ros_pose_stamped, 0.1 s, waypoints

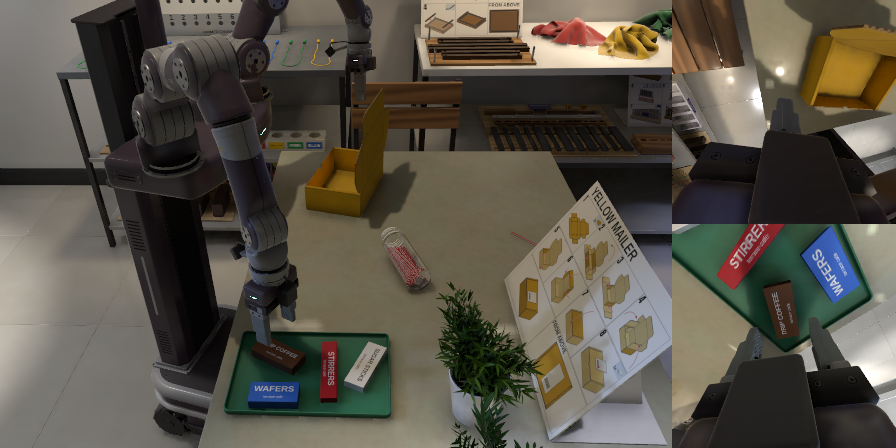R 378 -415 848, 0 1 -100, -26 -96 -1, 63. L 287 463 942, 9 -24 -97, 1 -97 25, 0. Base. Camera 756 -1139 1628, -27 78 -57, 95 31 -3
right_pose: {position: {x: 0.3779, y: -0.4152, z: 0.8476}, orientation: {x: -0.991, y: 0.132, z: 0.000, w: 0.004}}
right_gripper: {position: 0.0631}
left_pose: {position: {x: 0.2869, y: 0.4629, z: 0.9423}, orientation: {x: 0.991, y: 0.011, z: 0.043, w: 0.124}}
left_gripper: {position: 0.0000}
base: {forward: 0.0000, left: 0.0000, turn_left: 0.000}

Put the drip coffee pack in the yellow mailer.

right_pose: {position: {x: 0.3796, y: -0.4151, z: 0.8469}, orientation: {x: -0.991, y: 0.130, z: -0.002, w: 0.001}}
left_pose: {position: {x: 0.2886, y: 0.4629, z: 0.9417}, orientation: {x: 0.991, y: 0.011, z: 0.043, w: 0.126}}
base: {forward: -0.0004, left: 0.0000, turn_left: 0.000}
